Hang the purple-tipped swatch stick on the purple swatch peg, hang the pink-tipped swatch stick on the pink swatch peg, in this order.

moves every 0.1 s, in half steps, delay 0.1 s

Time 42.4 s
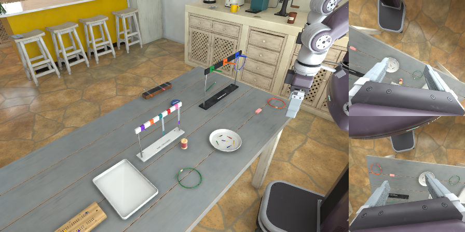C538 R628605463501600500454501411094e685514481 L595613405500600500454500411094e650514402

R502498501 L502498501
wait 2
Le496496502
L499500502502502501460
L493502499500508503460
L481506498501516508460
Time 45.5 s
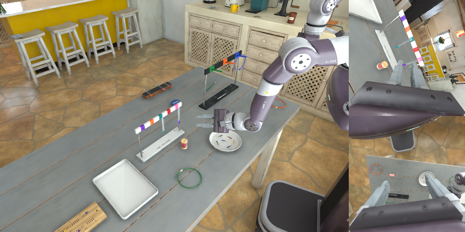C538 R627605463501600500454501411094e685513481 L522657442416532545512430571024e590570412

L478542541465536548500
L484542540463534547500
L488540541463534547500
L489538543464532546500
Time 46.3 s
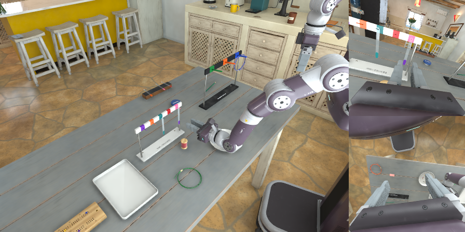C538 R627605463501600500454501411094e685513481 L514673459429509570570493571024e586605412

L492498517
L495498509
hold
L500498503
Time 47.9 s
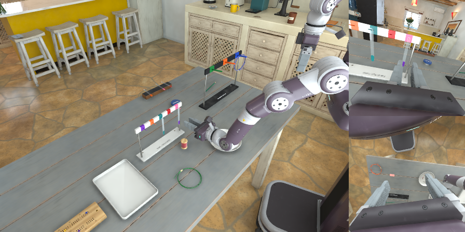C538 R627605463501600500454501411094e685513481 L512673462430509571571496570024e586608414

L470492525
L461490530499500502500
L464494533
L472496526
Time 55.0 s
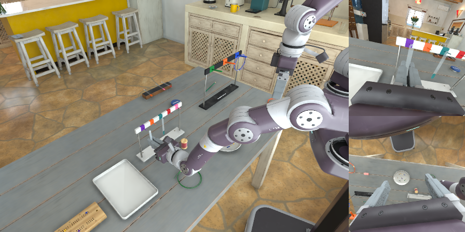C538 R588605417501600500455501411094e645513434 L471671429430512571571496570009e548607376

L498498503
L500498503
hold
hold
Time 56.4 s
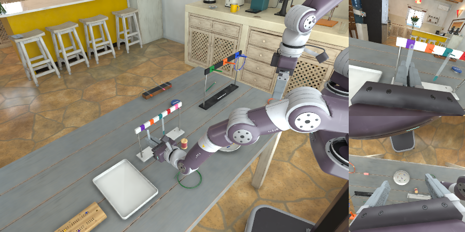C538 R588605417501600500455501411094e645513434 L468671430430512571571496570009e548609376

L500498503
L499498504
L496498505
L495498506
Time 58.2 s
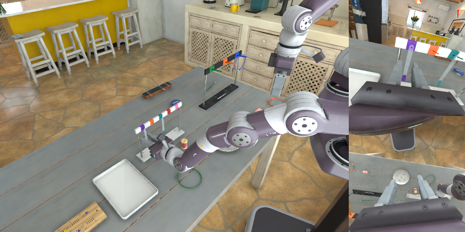C538 R586606419501600500459501409039e643514434 L465672433430512571571496570026e548613378

R461524553503468500500 L511498493
R453528563504462501500 L519496482
R448530569503458502500 L535490469
R448532573503456502500 L543486455500498500500
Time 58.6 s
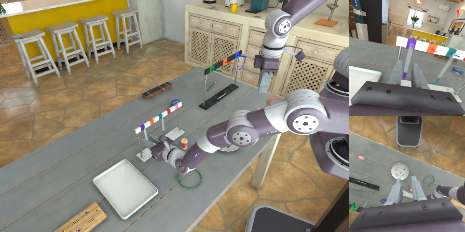C538 R577612430501600501482502402026e636516436 L468672431430512571571496570026e548611377

R449532575505456504500 L535486433500494500500
R448534576505454504500 L519488414500492500500
R449534575505454504500 L498494412500490500500
R448534576505454504500 L484500424500488500500
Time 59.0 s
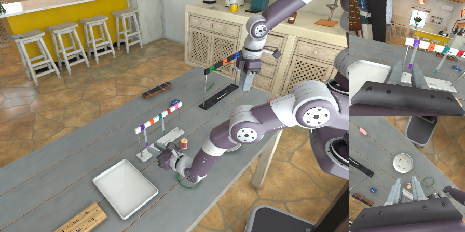C538 R566619445499600503514503401026e624521441 L473670416427513567567496574026e548602371

R449536577505456504500 L482502445502490501500
R451536579505456504500 L490500464502494501500
R454536578505454504500 L498498483500496500500
R455534577505454504500
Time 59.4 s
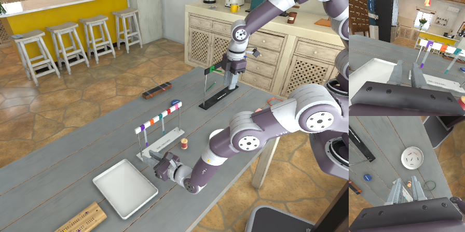C538 R555627461497600504545504411026e614528448 L469671406423512563563496578026e547603364

R460530568503460505500 L503498500
R468526557503468505500 L502498501
R479518540502476504500
R487512526503484502500
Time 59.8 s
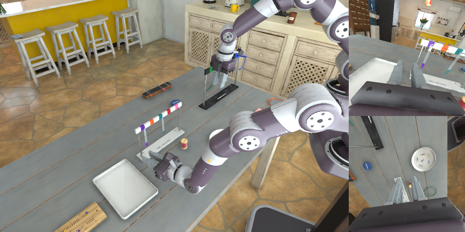C538 R547633474494600504567507426026e607536455 L469671405423513562562496578026e547602364

R493504512
R499500504502498501500
hold
hold
hold
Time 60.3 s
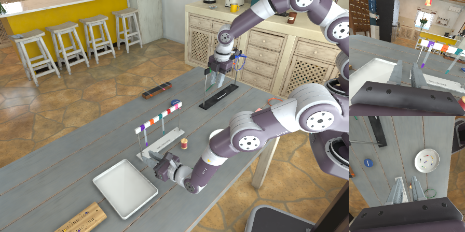C538 R546634476493600504570508429026e605538457 L469671405423513562562496578026e547602364

hold
hold
R506496499
hold
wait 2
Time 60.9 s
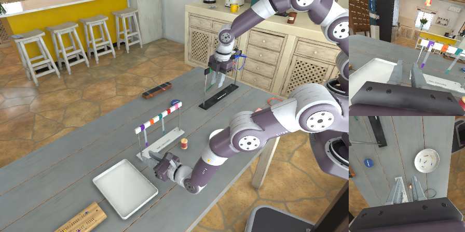C538 R546634476493600504570508429026e605538457 L469671405423513562562496578026e547602364

hold
B505499502
B514498505
B525497509
B535496513
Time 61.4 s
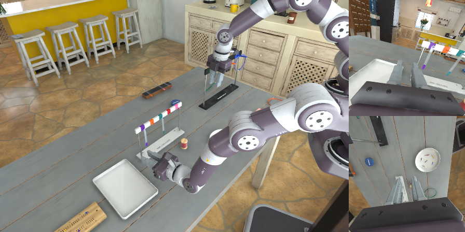C538 R543633477493600504571508430026e603538458 L467670405422512562562496579026e545603365

B544494517
B550493519
B555493521
B559493522
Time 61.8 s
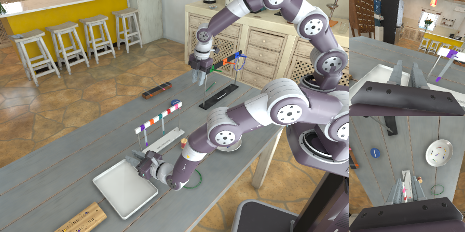C538 R522634482493600504574508434026e585538466 L450671407419513558558496582026e532603370

B561493523
B561492523
B558493522
B554493520
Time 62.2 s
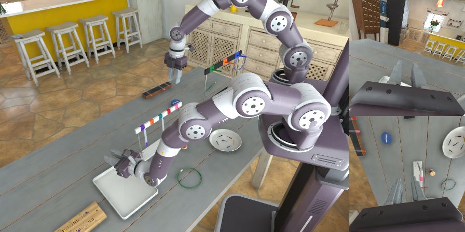C538 R495634487493600503579508439026e560538475 L428671407416513552552496585026e512603375

B549494518
B541494515
B531496512
B522497509
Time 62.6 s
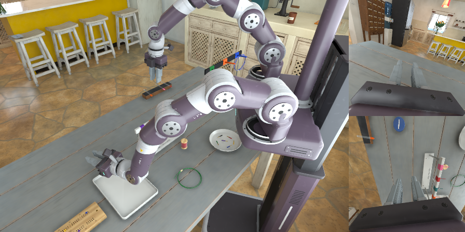C538 R474634490493600503582508443026e538537481 L411671407413513548548496588026e496602379

B512499505
hold
hold
hold
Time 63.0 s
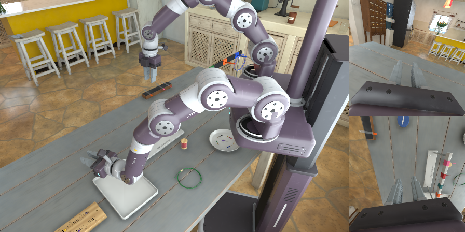C538 R470634490493600503582508444026e532537482 L408671406413513547547496588026e491602380

hold
hold
hold
hold
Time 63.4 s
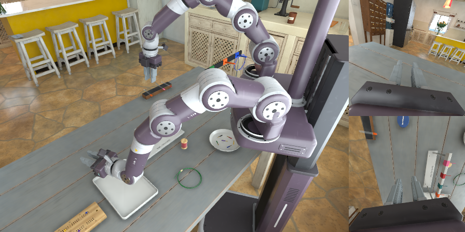C538 R470634490493600503582508444026e531538482 L407671406413513547547496588026e491602380

hold
R503504512500496500500
R503514528501490498500
R505528549502480497500
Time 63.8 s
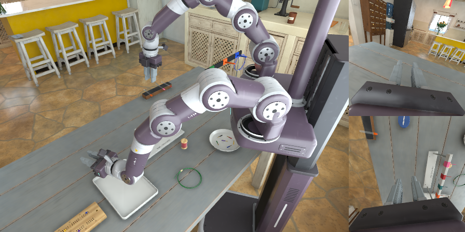C538 R470635492493600503583508445026e531538483 L408671406413513547547496588026e491602380

R505538568504472498500
R507548585504466498500
R509552596507460498500
R511556600507458498500
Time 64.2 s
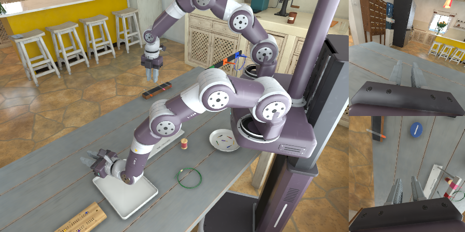C538 R471644506494600503593506464026e528543490 L408671406413513547547496588026e491602380

R511558603507456498500
R512556601507458498500
R515558604508458499500
R517558602508458499500
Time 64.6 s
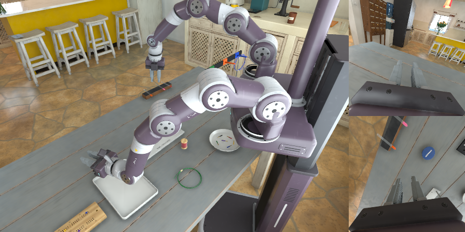C538 R473656527495600505600505495026e526553502 L408671406413513547547496588026e491602380

R518558603508456499500
R519556602510456500500
R521556600510456500500
R523558600510456500500
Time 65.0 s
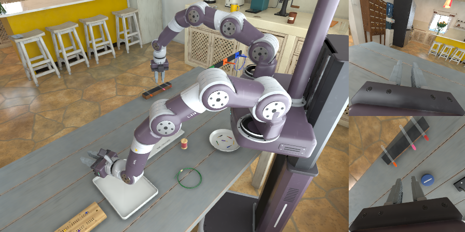C538 R476668548494599509596503526026e526565514 L408671406413513547547496588026e491602380

R525558598510456500500
R525556591510458503500
R522550579510464503500
R515542552509476502500
